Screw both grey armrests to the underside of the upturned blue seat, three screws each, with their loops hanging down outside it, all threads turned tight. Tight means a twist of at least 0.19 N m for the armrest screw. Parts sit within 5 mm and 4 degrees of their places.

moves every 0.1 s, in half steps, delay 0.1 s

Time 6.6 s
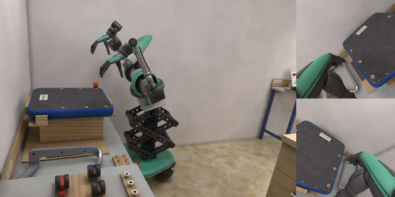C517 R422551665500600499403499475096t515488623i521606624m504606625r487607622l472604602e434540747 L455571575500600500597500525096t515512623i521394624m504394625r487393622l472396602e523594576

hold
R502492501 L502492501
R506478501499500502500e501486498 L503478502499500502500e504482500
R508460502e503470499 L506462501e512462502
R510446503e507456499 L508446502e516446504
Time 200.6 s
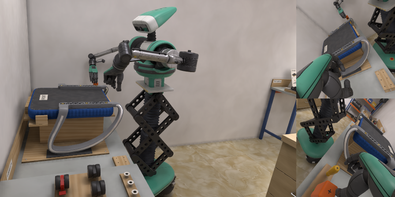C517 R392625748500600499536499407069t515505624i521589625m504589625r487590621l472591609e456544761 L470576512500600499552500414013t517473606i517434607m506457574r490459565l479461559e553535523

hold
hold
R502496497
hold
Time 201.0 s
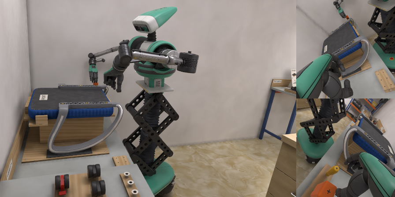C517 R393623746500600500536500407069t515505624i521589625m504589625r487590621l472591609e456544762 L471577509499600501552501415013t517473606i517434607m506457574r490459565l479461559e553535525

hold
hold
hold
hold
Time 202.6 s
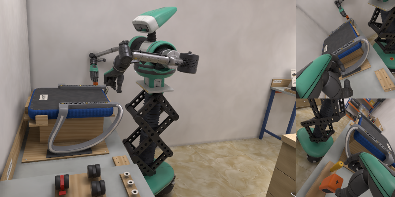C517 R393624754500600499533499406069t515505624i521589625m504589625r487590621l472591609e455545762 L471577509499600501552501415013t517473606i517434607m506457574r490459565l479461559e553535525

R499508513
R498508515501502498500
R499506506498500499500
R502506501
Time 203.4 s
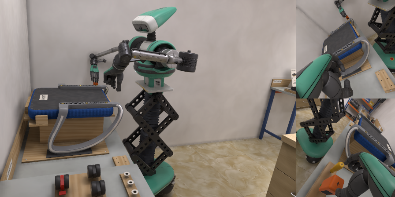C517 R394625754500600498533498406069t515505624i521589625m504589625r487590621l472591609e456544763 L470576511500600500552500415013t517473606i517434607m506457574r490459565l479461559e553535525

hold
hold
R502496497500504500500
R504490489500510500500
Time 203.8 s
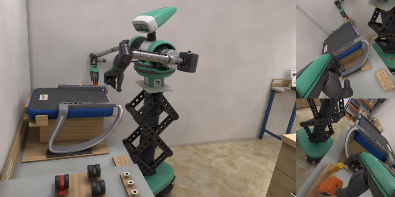C517 R394624752500600498532498405069t515505624i521589625m504589625r487590621l472591609e456543763 L471576510499600500552500415013t517473606i517434607m506457574r490459565l479461559e553535525

R509480480503520499500
R510474474503528499500
R510476478502536501500
R507484488502538501500
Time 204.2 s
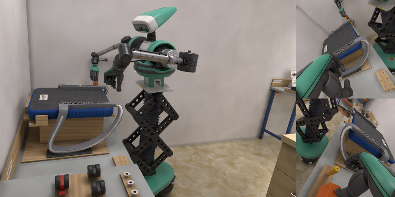C517 R396620748500600500515500401069t515505624i521589625m504589625r487590621l472591609e460532764 L471576510499600500552500415013t517473606i517434607m506457574r490459565l479461559e553535525

R503492499500540500500
R499498506500540500500
R497498510500540500500e527484506
R498498508500538500500e530492508
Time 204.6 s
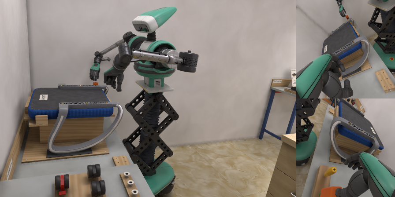C517 R396619748500600500486500401069t515505624i521589625m504589625r487590621l472591609e464526765 L471576510500600500552500415013t517473606i517434607m506457574r490459565l479461559e553535525

R498498508500538500500e532496509
R498500508500540500500e530494508
R498498508500540500500e533492507
R498500508500538500500e533496507
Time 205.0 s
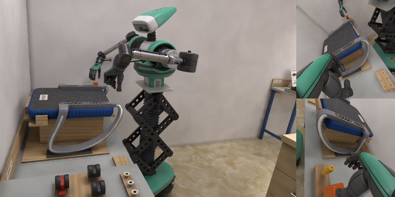C517 R395619750500600500459500409069t515505624i521589625m504589625r487590621l472591609e470525766 L471576510499600500552500415013t517473606i517434607m506457574r490459565l479461559e553535525

R497500510502538501500e533500507
R496500507502540501500e533502507
R497504510500540500500e531504506
R496506511500538500500e525506505
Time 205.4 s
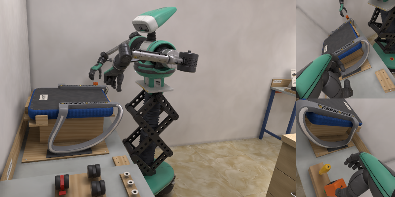C517 R395619752500600500435500424069t515505624i521589625m504589625r487590621l472591609e477525768 L471576510499600500552500415013t517473606i517434607m506457574r490459565l479461559e553535525

R495510513500538500500e523506504
R495512513502540501500e515500502
R493512512502540501500
R495512513503538499500
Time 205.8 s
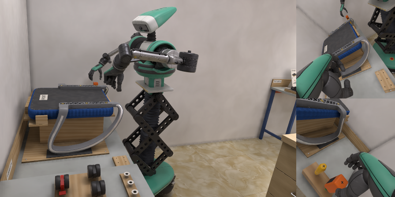C517 R394621754500600500418500442069t515505624i521589625m504589625r487590621l472591609e480526768 L471576510499600500552500415013t517473606i517434607m506457574r490459565l479461559e553535525

R495510513500536500500
R496510511500532500500e495490497
R495508509500524500500e495492497
R497504505500516500500e490492497
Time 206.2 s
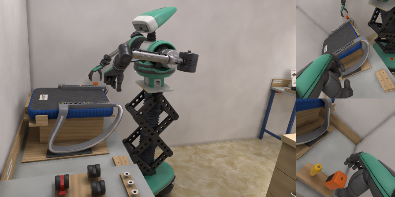C517 R393623757500600500407500464069t515505624i521589625m504589625r487590621l472591609e479523768 L471576510499600500552500415013t517473606i517434607m506457574r490459565l479461559e553535525

R499502502500508500500
hold
hold
hold
hold
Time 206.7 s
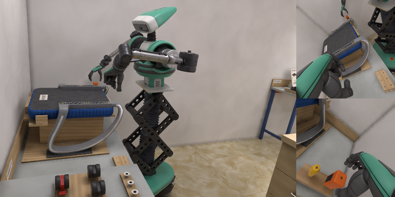C517 R392624757500600499405500468069t515505624i521589625m504589625r487590621l472591609e478521767 L471576510499600500552500415013t517473606i517434607m506457574r490459565l479461559e553535525

hold
R499500502
hold
R501500503
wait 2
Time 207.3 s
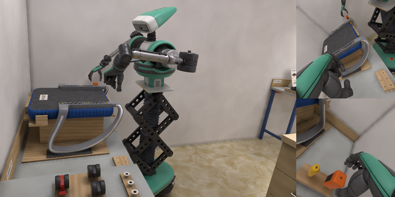C517 R392624757500600499405500468069t515505624i521589625m504589625r487590621l472591609e478522767 L471576510499600500552500415013t517473606i517434607m506457574r490459565l479461559e553535525

hold
R500508500
R498520499
R497538501
R496552503502500501500
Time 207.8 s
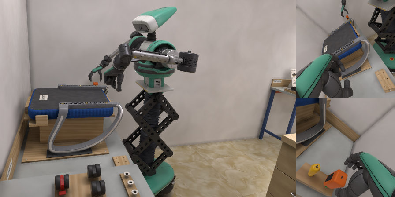C517 R392626757500600499405500468069t515505624i521589625m504589625r487590621l472591609e477523767 L471576510499600500552500415013t517473606i517434607m506457574r490459565l479461559e553535525

R497560501
R498558499
R500548500
R500534500t500504500i500497500m500497500r500497500l500497501
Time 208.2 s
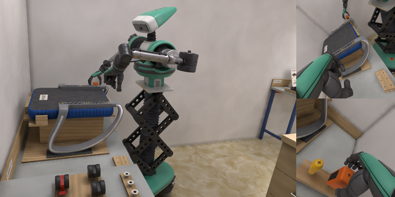C517 R391639757500600500405500468069t515505624i521589625m504589625r487590621l472591609e473533768 L471576510499600500552500415013t517473606i517434607m506457574r490459565l479461559e553535525

R500520500t500507500i500495500m500495500r500495500l500495501
R500510500i500495500m500495500r500495500
Rt500505500i500495500m500495500r500495500l500496500
Rt500504500i500495500m500495500r500495500l500496500
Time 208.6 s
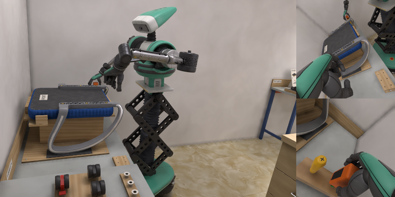C517 R391642758500600500405500468060t515510624i521585625m504585625r487585621l472586610e472535768 L471576510499600500552500415013t517473606i517434607m506457574r490459565l479461559e553535525

Rt500504500i500495500m500495500r500495500
Rt500504500i500495500m500495500r500495500l500497500
Rt500504500i500495500m500495500r500495500l500497500
Rt500504500i500495500m500495500r500495500l500497500
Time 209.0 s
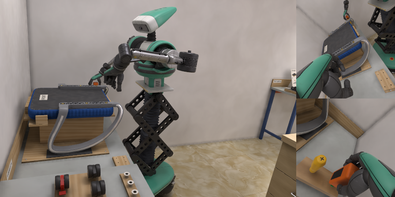C517 R391642758500600500405500469048t515515624i521578625m504578625r487579621l473582610e472535768 L471576510499600500552500415013t517473606i517434607m506457574r490459565l479461559e553535525

Rt500499500i500495500m500496500r500495500l500497500
Ri500495500m500496500r500495500l500497500
Ri500495500m500496500r500495500l500497500
Ri500495500m500496500r500495500l500497500
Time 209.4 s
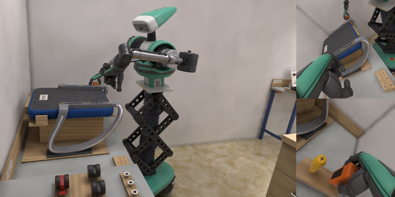C517 R391642758500600500405500469042t515515624i521572625m504573625r487572621l473578610e472535768 L471576510499600500552500415013t517473606i517434607m506457574r490459565l479461559e553535525

Ri500495500m500496500r500495500l500497500
Ri500500499m500496500r500495500l500497500
Ri500501500m500496500r500495500l500497500
Rt501507500i500496500m500499500l500495500
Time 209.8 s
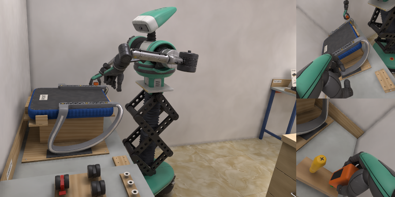C517 R391642758500600500405500469040t515514624i521569625m504569625r487567621l473575610e472535768 L471576510499600500552500415013t517473606i517434607m506457574r490459565l479461559e553535525

Rt502520497i499489498m500497499l500492500
Rt503532493i499484496m500494498
Rt503534490i499482494m500491496r500499500
R500492500t502534490i500480493m500489496r501495498l500497500
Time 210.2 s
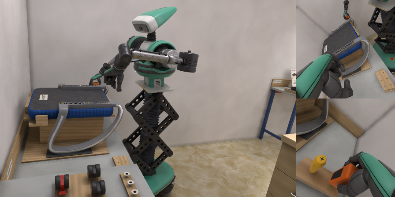C517 R391642758500600500405500469037t515517624i521568626m504569625r487564622l473567610e472535768 L471576510499600500552500415013t517473606i517434607m506457574r490459565l479461559e553535525

R500480500i500479493m501488496l500497500
R500462500
R500448500
R501432498
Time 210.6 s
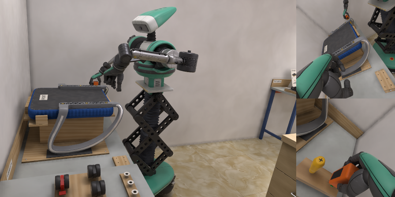C517 R391638758500600500405500468036t515517624i522568626m505569625r488564621l473563610e474530768 L470576510500600500552500415013t517473606i517434607m506457574r490459565l479461559e553535525

R499424497
R499416493501496498500
R500408488500492500500
R500398484498488499500
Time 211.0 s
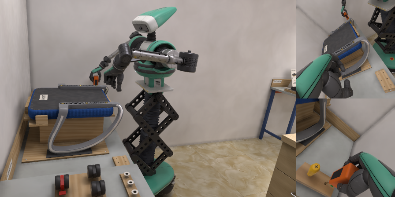C517 R391625757500600501405500468036t515517624i522568626m505569625r488564621l473563610e477522767 L471576510500600500552500415013t517473606i517434607m506457574r490459565l479461559e553535525

R499390481498486499500
R501386478498484499500
R501384478499484502500
R499384477499484502500t502534490r500497499
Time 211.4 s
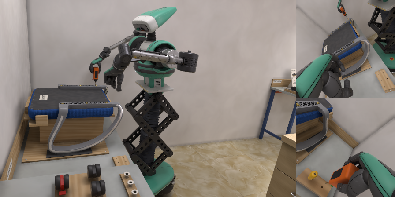C517 R392600753500600500410500457036t515517624i522568626m505569625r488564621l473563610e488513765 L471576510500600500552500415013t517473606i517434607m506457574r490459565l479461559e553535525

R499386474498482499500e524478490
R498394467498482499500e514482492
R496408454498480499500e506486494
R491426433498478499500e493492496
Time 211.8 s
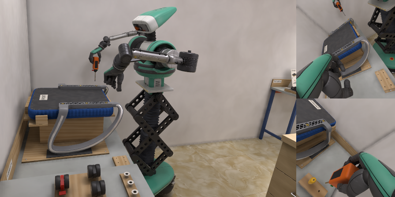C517 R392578747500600501416500446036t515517624i522568626m505569625r487563621l473563610e492509763 L471576510500600500552500415013t517473606i517434607m506457574r490459565l479461559e553535525

R487444413498476499500e479494497
R486458398498476499500
R484464393500476500500
R484466390499476502500
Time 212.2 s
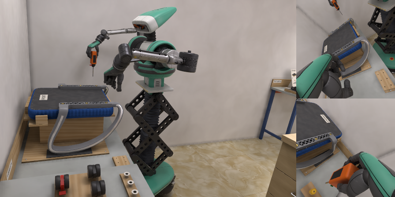C517 R390567728500600500426500433036t515517624i522568626m505569625r487563621l473563610e486508763 L471576510500600500552500415013t517473606i517434607m506457574r490459565l479461559e553535525

R483468392499474502500e443510500
R477472393498476499500e429518499
R472476395498478499500e420524496
R464486409497482501500e420528492
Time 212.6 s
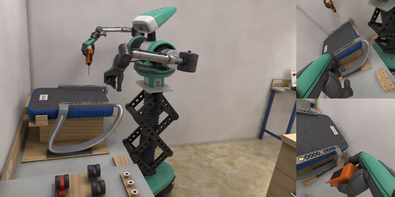C517 R387562709500600501437501422036t515517624i522568626m505569625r487563621l473563610e476510763 L471576510499600500552500415013t517473606i517434607m506457574r490459565l479461559e553535525

R461494423499486502500e423526487
R457498433499490502500e430504474
R454498431499490502500e434476458
R450500426499490502500e433460444
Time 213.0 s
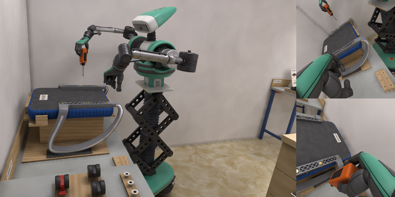C517 R378561690501600500447501415036t515517624i522568626m505569625r487563621l473563610e456512757 L470576510500600500552500415013t517473606i517434607m506457574r490459565l479461559e553535525

R441502417498490503500e427456430
R436502409498488503500
R435506407499486502500
R436506409499488502500e424500419
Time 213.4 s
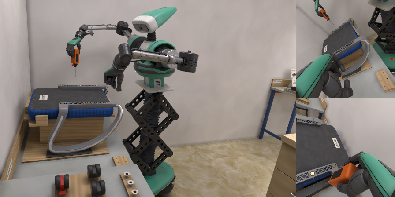C517 R367562673501600500454500411036t515517624i522568626m505569625r487563621l473563610e441505741 L471576510500600500552500415013t517473606i517434607m506457574r490459565l479461559e553535525

R444510420498490503500e435516432
R454514435498494503500e448524446
R465516453e461524460
R475514468501498503500e473520471
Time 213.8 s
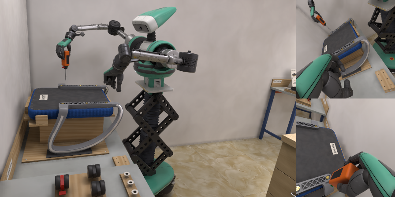C517 R356565657501600500459500409036t515517624i522568626m505569625r487563621l473563610e430509729 L470577510500600500552500415013t517473606i517434607m506457574r490459565l479461559e553535525

R486510481e485512482
Re493504492
R499498497
hold
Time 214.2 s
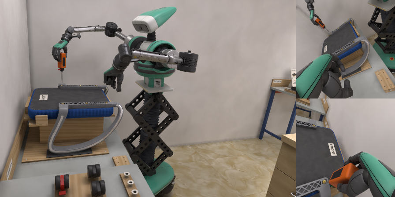C517 R353568654500600500460500408036t515517624i522568626m505569625r487563621l473563610e427511726 L470577510500600500552500415013t517473606i517434607m506457574r490459565l479461559e553535525

hold
R499500497
R498502495
R499508490501500498500
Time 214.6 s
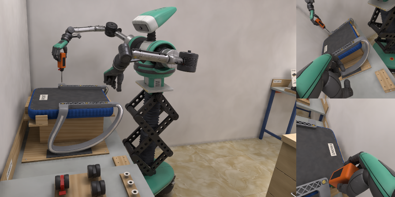C517 R353568653500600500460500408036t515517624i522568626m505569625r487563621l473563610e427511726 L471576510500600500552500415013t517473606i517434607m506457574r490459565l479461559e553535525

R498512487
R499512490501500498500
R498508495501502498500
Rt501534490i498479493r501498500
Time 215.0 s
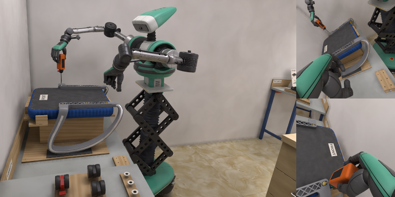C517 R353571651501600500460501408036t515517624i522568626m505569625r487563621l473563610e426512724 L470577510500600500552500415013t517473606i517434607m506457574r490459565l479461559e553535525

hold
hold
hold
R503498499502498501500
R503502499
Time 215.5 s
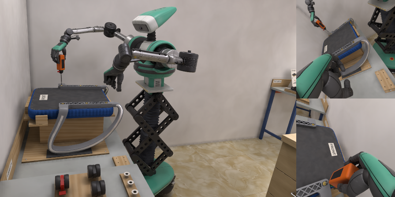C517 R352571651502600501459501409036t515517624i521568626m505569625r488564622l473563610e426512724 L471576510500600500552500415013t517473606i517434607m506457574r490459565l479461559e553535525

R503508499
R502512501
R502512501
R502516501
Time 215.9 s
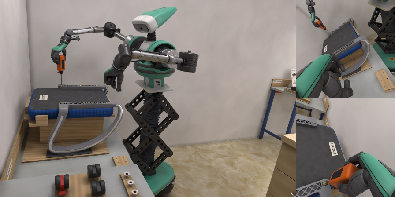C517 R353573651501600501460501408036t515517624i521568626m505569625r488564622l473563610e426512724 L471576510499600500552500415013t517473606i517434607m506457574r490459565l479461559e553535525

R502520501
hold
hold
hold
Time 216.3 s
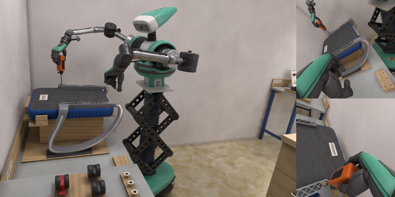C517 R353573651500600501460501408036t514517624i521568626m505569625r488564622l473563610e425512723 L471576510499600500552500415013t517473606i517434607m506457574r490459565l479461559e553535525

hold
R500516504
hold
R501514503
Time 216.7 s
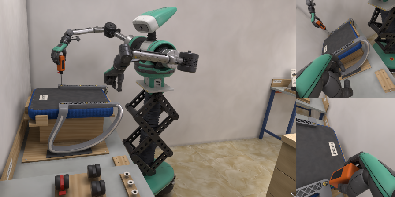C517 R353573651500600501460501408036t514517624i521568626m505569625r488564622l473563610e425512723 L471577510499600500552500415013t517473606i517434607m506457574r490459565l479461559e553535525

R501512503
hold
Rt504534490r500496499
hold
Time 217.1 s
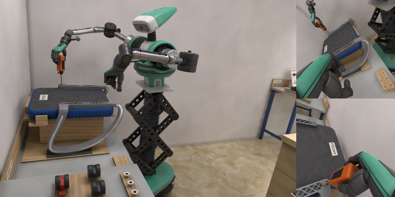C517 R353573651501600501460501408036t514517624i521568626m505569625r488564622l473563610e425512724 L471576510499600500552500415013t517473606i517434607m506457574r490459565l479461559e553535525

R501512503
hold
hold
R499514502
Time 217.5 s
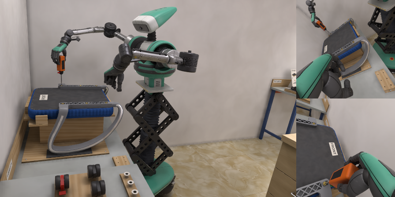C517 R353573651501600501460501408036t515517624i521568626m505568625r487563622l473563610e425512724 L471576510499600500552500415013t517473606i517434607m506457574r490459565l479461559e553535525

hold
hold
R501512503
hold
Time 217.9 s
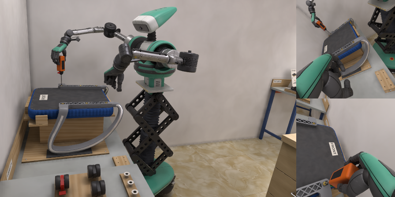C517 R353573651501600501460501408036t515517624i521568626m505568625r487563621l473563610e425513723 L471576510499600500552500415013t517473606i517434607m506457574r490459565l479461559e553535525

R501512503
hold
hold
hold
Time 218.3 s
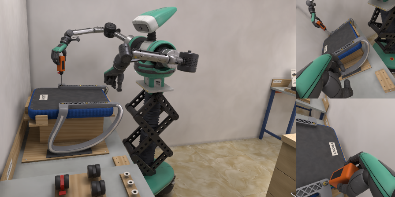C517 R353573651501600501460501408036t515517624i521568626m505568625r487563621l473563610e425513723 L471576510499600500552500415013t517473606i517434607m506457574r490459565l479461559e553535525

R501512503
hold
hold
hold
